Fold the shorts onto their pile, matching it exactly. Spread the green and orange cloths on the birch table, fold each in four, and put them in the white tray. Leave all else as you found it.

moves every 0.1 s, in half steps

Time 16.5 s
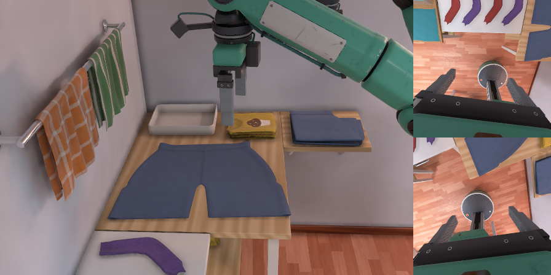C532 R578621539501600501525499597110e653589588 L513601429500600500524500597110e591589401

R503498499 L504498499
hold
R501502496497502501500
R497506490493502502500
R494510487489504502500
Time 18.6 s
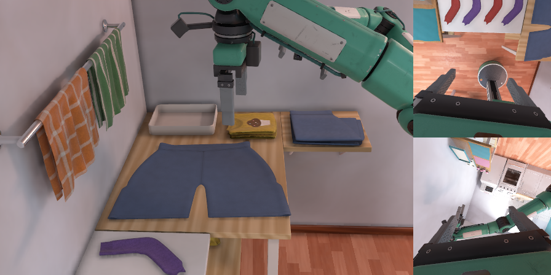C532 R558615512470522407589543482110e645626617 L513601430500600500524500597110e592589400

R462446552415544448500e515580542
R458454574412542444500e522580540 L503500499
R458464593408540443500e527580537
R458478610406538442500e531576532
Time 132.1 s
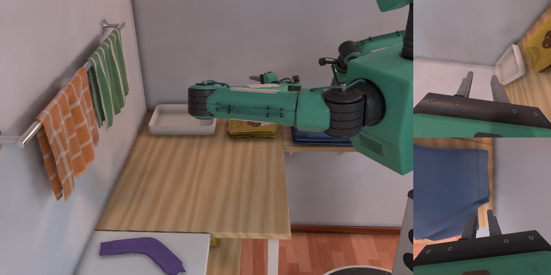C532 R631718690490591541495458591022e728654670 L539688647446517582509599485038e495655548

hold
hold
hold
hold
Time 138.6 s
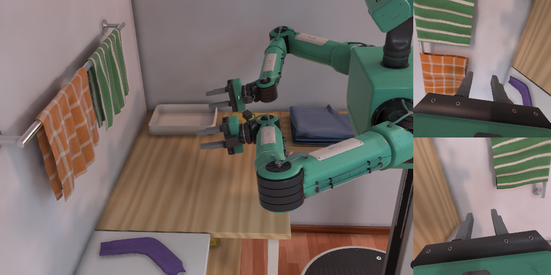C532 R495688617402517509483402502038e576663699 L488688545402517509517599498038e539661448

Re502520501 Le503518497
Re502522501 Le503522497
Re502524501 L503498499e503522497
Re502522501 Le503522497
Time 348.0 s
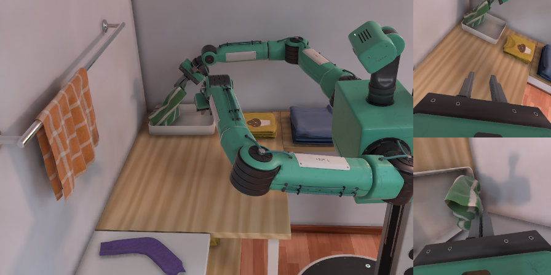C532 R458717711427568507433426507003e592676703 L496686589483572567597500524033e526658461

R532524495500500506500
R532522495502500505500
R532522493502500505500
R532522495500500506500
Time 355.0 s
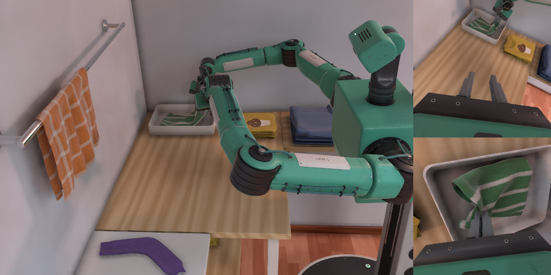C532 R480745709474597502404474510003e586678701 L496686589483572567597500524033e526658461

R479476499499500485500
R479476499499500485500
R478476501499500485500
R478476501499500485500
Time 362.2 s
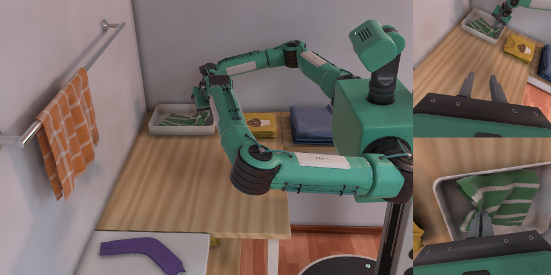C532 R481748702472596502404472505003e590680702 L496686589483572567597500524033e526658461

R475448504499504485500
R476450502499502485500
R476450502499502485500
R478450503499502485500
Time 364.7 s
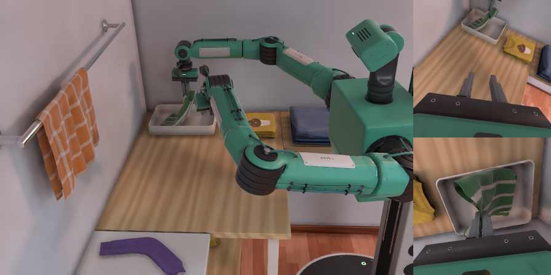C532 R469726705496600500401496510003e564671692 L496686589483572567597500524033e530659462

R546496532500508500500 L516496525500508500500 B501496519
R547498534501508498500 L515498529500508500500 B500495520
R552496538501508498500 L516498531500508500500 B500495522
R556496539500508500500 L520498533500510500500 B501494523
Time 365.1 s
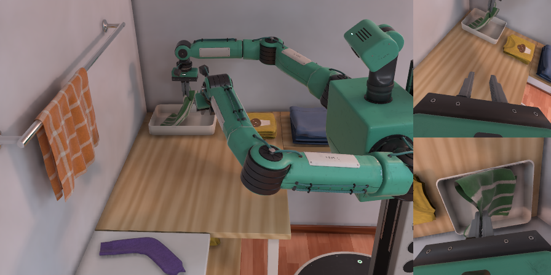C532 R469725705497600501401497510003e564672695 L496686589483572567597500525033e533660464

R556496539500510500500 L519498530500510500500 B501494523
R555496541500510500500 L516498531500510500500e494504530 B501494523
R559496543500510500500 L519498535501510503500e495498532 B500495524
R561496543501510498500e549508522 L520498533502510501500 B500494525
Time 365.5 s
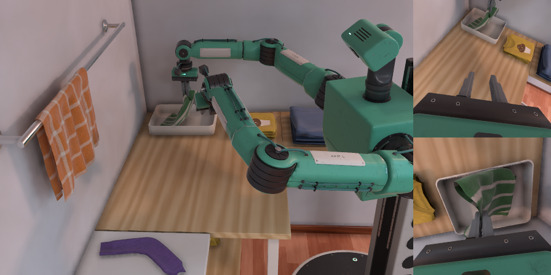C532 R469725705496600501401496510003e564675699 L496686589483572567597500524033e537660465

R561496543501510498500 L522498533500510500500 B501494525
R559496543500510500500 L519498535500508500500 B501494525
R558500545500510500500 L519500537500510500500 B501494525
R559496543500510500500 L517498534500510500500 B500494525
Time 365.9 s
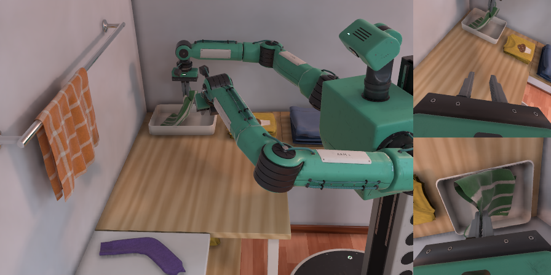C532 R469726704496600501401496510003e564679702 L496686589483572567597500524033e541661466

R557496542500510500500 L520496533500510500500 B501494524
R558498540499510497500 L520498533500508500500 B501494524
R556496539501508498500 L518498532502508501500 B501494523
R552496538501508498500 L516500531502510501500 B500495522
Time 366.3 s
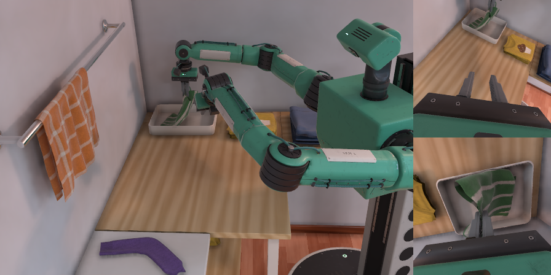C532 R469725704497600500401497510003e563683703 L495686589483572567597500525033e544662468

R552496538500508500500 L519498530500510500500 B500495521
R549496535500508500500 L518496528499508502500 B500495520
R547498534500508500500e531522509 L516496527499506502500 B501495519
R542498532500508500500e529524508 L513498524500506500500 B501496518
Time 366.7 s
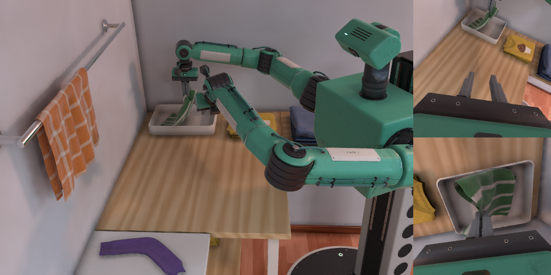C532 R469725704497600500401496510003e562688704 L496686589483572567597500524033e547663470

R537498528500506500500 L511498521500506500500 B500496517
R534496523501506498500 L512498519500506500500 B500496515
R534496523501506498500 L515496518500506500500 B500497513
R529498521500504500500 L511498517 B500497511
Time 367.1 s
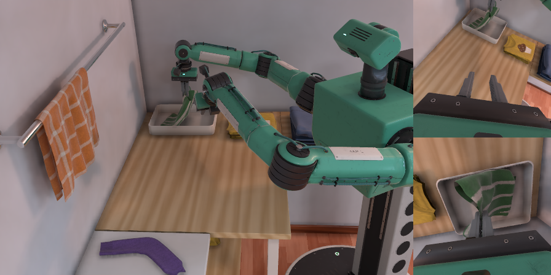C532 R468725704497600501401497510003e561692704 L496685589483572567597500524033e550663471

R524498515500504500500 L509500512502504501500e498496512 B500498510
R521496512 L509498510e498496510 B501498508
R516496510500502500500 L506498506500502500500e495504513 B501498506
R511496506 L505498504e496506511 B500499504
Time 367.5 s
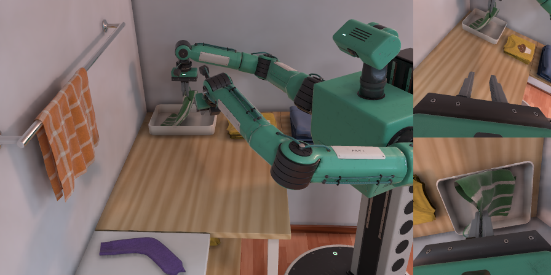C532 R468725704497600501401497510003e560694704 L495686588483572567597500525033e551663471

R507498505 L503498503
hold
hold
hold
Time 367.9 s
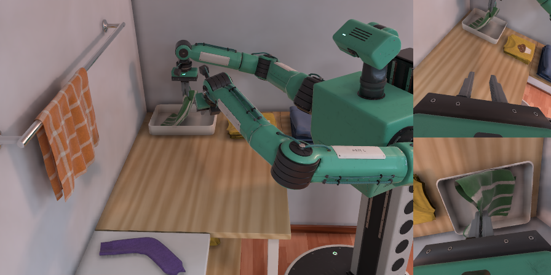C532 R468725704497600500401497510003e560694704 L496685588483572567597500525033e551663472

hold
hold
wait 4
R503494499
R503488499e496490499 Le497498503
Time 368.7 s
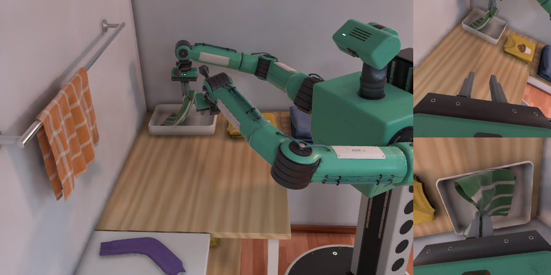C532 R468725704497600500401497510003e560694704 L495686589483572567597500525033e551663472

R503482499e496484499
R504478499e498476499 L504500499e497492501
R504474499e498472499 Le497492501
R503466499e496466499 Le496488501
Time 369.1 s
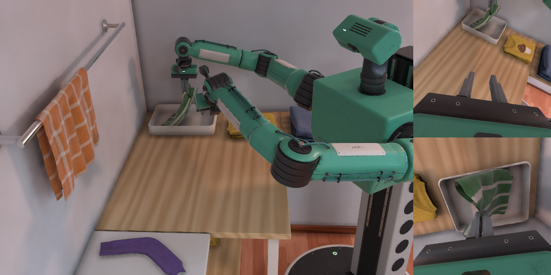C532 R468721704497600500401497510003e560690704 L496686589483572567597500525033e551661471

R503462499e496462499 Le496486501
R503458499e496458499 Le496482501
R503458499e496456499 L503500497e496482501
R503454499e496454499 Le496482501
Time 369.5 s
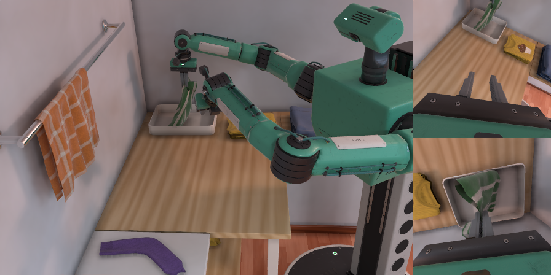C532 R468713704497600500401497510003e560682704 L496686589483572567597500525033e550657470

R503454499e496454499 Le497482501
R503454499e496456499 L503500499e497482503
R504454499e496456499 Le497482503
R503454499e498454499 Le497480503
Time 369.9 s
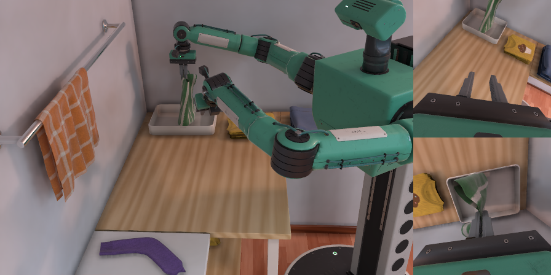C532 R468704704497600500401497510003e560673704 L495686589483572567597500525033e550653469

R504458499e496456499 L504498499e497482503
R503462499e496462499 L503496499e497486503
R503466499e496466499 Le499488504
R503472499e496472499 Le499490504
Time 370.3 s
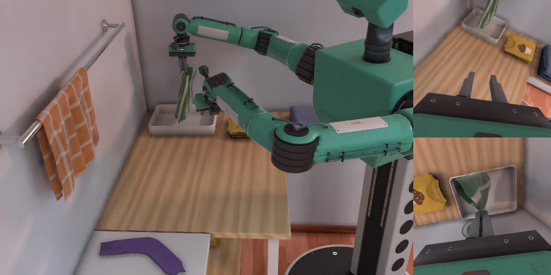C532 R468696704497600500401497510003e560665704 L496686588483572567597500525033e550649469

R503476499e496478499 Le499492504
R503482499e496482499 Le498494506
R504488499e496490499 L503496499
hold
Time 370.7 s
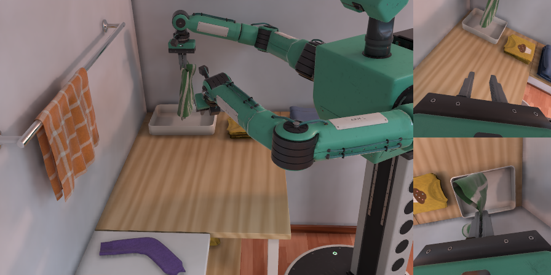C532 R468693704497600500401497510003e560662704 L495686589483572567597500525033e550647469

hold
hold
hold
R503496497
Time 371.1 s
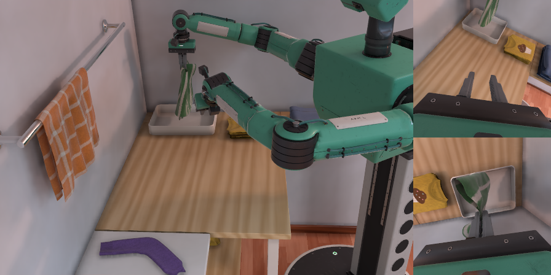C532 R468693704497600500401497510003e560662704 L495686589483572567597500525033e550647469

hold
hold
hold
hold
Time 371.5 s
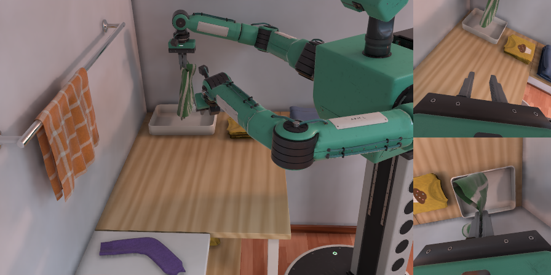C532 R468693704497600500401497510003e560662704 L495685589483572567597500525033e550647469

hold
Re496488501
Re501478503
Re501476503
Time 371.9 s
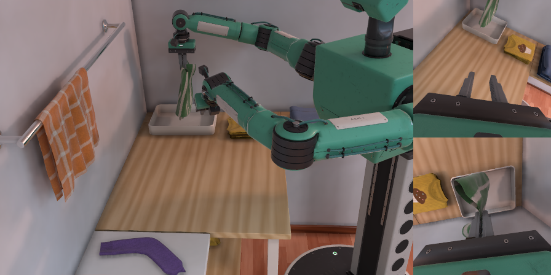C532 R468693704497600501401497510003e561660704 L495686589483572567597500525033e550647469

Re499476502
Re499476502
Re499474502
R503498499e499476502
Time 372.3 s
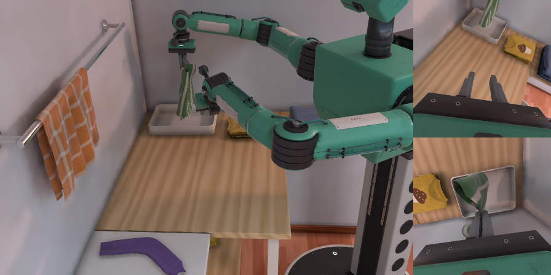C532 R468693704497600501401497510003e562655705 L495686589483572567597500525033e550647469

Re497480501
hold
Re498476499 Le500502506
Re503468499
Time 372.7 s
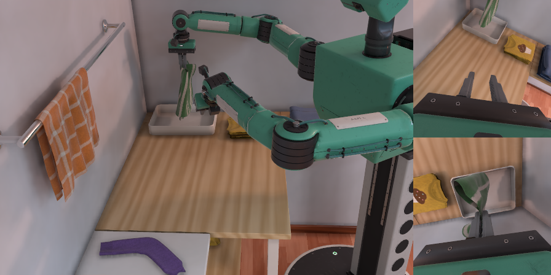C532 R468693704497600501401497510003e563651705 L495686589483572567597500525033e550647469

R503498497e501470498
Re499474497
Re499476497
Re497474497
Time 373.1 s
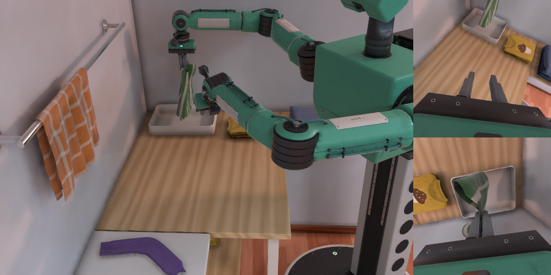C532 R468693704497600501401497510003e563645705 L495686588483572567597500525033e550647469

Re497474497
R504498499e495474496
Re493474495
Re498472495
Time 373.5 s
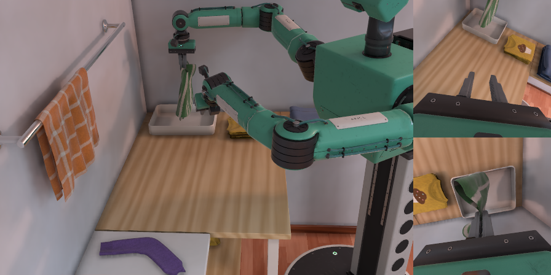C532 R468693704497600501401497510003e564639704 L495686589483572567597500525033e550647469

Re494468494
Re492470493
R503498499e490472492
Re493468491
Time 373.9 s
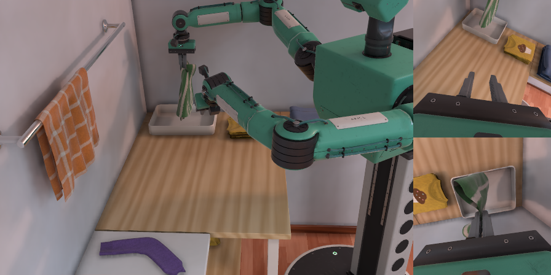C532 R468693704497600501401497510003e564632703 L495685589483572567597500525033e550647469

Re491464488
Re490464488
Re488466487
Re487462484
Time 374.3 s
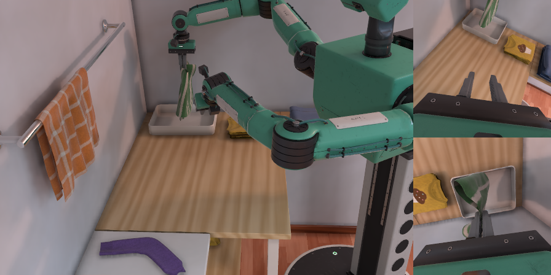C532 R468693704497600501401497510003e563623701 L495685589483572567597500525033e550647469

Re485460482
Re484460479
Re482462479
Re481462476
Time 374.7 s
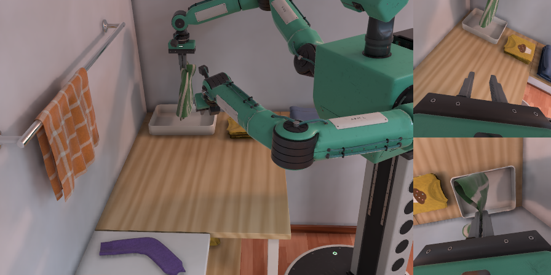C532 R468693704497600501401497510003e560614696 L495686589483572567597500525033e550647469

Re479464475
Re478464473
R507498498498500495500e473474475
R512502496495500483500e461498484
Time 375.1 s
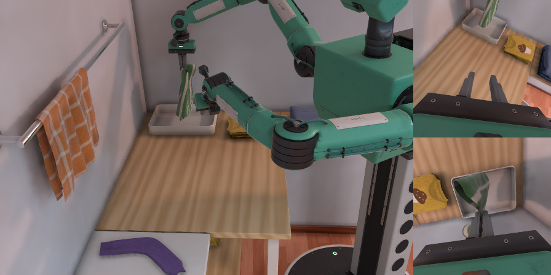C532 R469693704498600500400498510003e557605691 L495685588483572567597500525033e550647469

R516506497497500473500
R520508499497500467500
R520508499497500467500
R520506497497502467500
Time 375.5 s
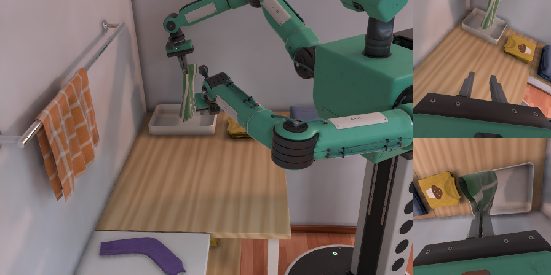C532 R471695704520598498402520509003e548609689 L495686589483572567597500525033e550647469

R521504495497502467500 L505498498
R520502497495500466500
R520504497495500466500e445538482
R520504497497500467500e444534478
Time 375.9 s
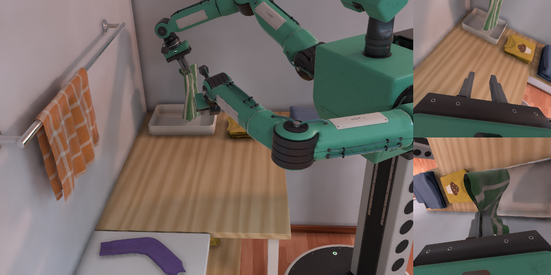C532 R475696703543590495410543509003e538616687 L496686588483572567597500525033e550647469

R518502496498500471500
R511500498
R507498498499500496500
hold
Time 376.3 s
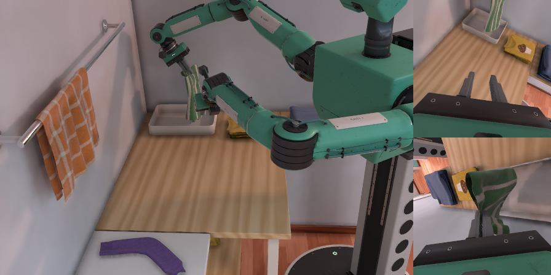C532 R476697703554584494417554509003e533620684 L495686589483572567597500525033e550647469

hold
hold
hold
hold
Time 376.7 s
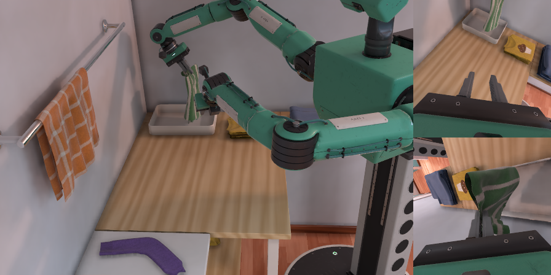C532 R476697703554584494417555509003e533620684 L495686588483572567597500525033e550647469

hold
hold
hold
hold
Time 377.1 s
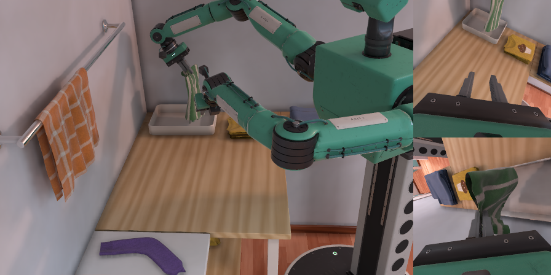C532 R476697703554584494417554509003e533620684 L496686588483572567597500525033e550647469

hold
hold
hold
hold
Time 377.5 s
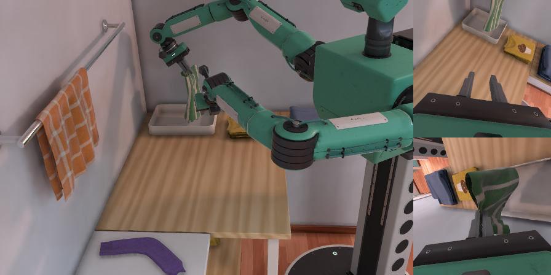C532 R476697703554584494417554509003e533620684 L496686588483572567597500525033e550647469

hold
R502496501499500502500
R483496505501500509500
R464496510502500518500
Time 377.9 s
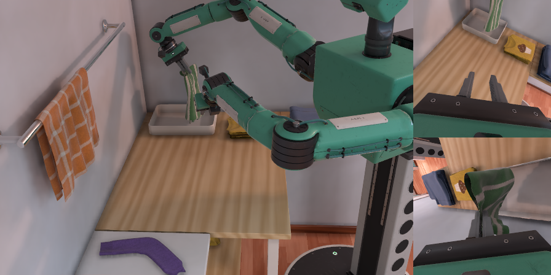C532 R473697704551586494414551509003e533620684 L496686588483572567597500525033e550647469

R457498514503500522500
R456498516503500522500
R454498515504500523500
R454496515504500523500
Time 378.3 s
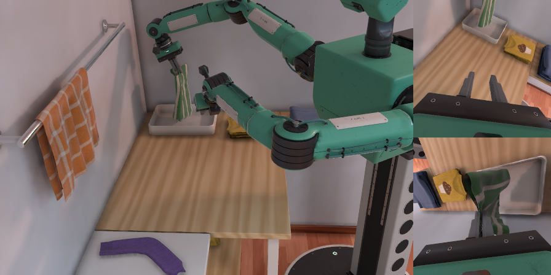C532 R463697707536593496407536510003e531622684 L496686589483572567597500525033e550647469

R455496513502500524500e484506490
R455496513502500524500
R455500513503500522500
R455506513503502522500
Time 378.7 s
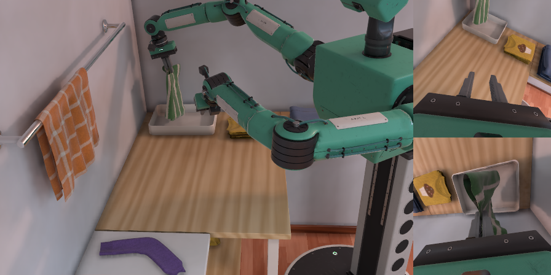C532 R452697710521598497403521510003e528624682 L496686588483572567597500525033e550647469

R455508513503502522500
R455506513504500523500
R455506511504500523500
R457506512503500522500
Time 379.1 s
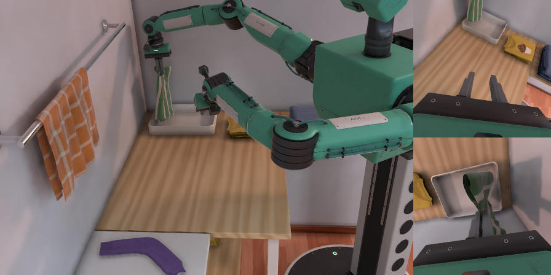C532 R442700713505600500401505511003e526627681 L496686588483572567597500525033e550647469

R457506514503500522500
R459504513503500522500
R476500506
R496498501502500507500
